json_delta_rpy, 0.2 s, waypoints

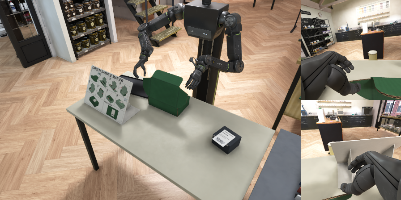R 614 -162 235, 33 55 -77, 86 -51 0, 35, tips 13 15 104, 18 63 105, 4 63 105, -11 64 102, -23 66 91. L 551 171 252, 48 -37 -80, -82 -52 -25, 35, tips 13 -16 104, 18 -63 105, 4 -63 105, -11 -64 102, -23 -66 92. Base. Camera 1535 723 1023, -59 -52 -62, -63 77 -5

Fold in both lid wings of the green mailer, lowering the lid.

{"right": {"position": {"x": 0.8, "y": -0.6, "z": -0.7}, "rotation": {"roll": -0.6, "pitch": 0.2, "yaw": 0.6}, "thumb": {"thumb_x": 0.1, "thumb_y": -0.2, "thumb_z": 0.0}, "index": {"index_x": 0.0, "index_y": -0.7, "index_z": 0.1}, "middle": {"middle_x": 0.0, "middle_y": 0.1, "middle_z": 0.2}, "ring": {"ring_x": 0.0, "ring_y": -0.2, "ring_z": 0.0}, "little": {"little_x": 0.0, "little_y": -0.2, "little_z": 0.0}}, "left": {"position": {"x": 24.8, "y": 28.0, "z": -8.4}, "rotation": {"roll": -11.5, "pitch": 8.3, "yaw": 1.2}, "grip": 0.42, "thumb": {"thumb_x": 0.0, "thumb_y": 0.1, "thumb_z": 0.0}, "index": {"index_x": 0.1, "index_y": 0.6, "index_z": 0.0}, "ring": {"ring_x": 0.0, "ring_y": -0.1, "ring_z": 0.0}, "little": {"little_x": 0.1, "little_y": 0.1, "little_z": 0.0}}, "base": {"forward": 0.1, "left": 0.1, "turn_left": 0.0}}
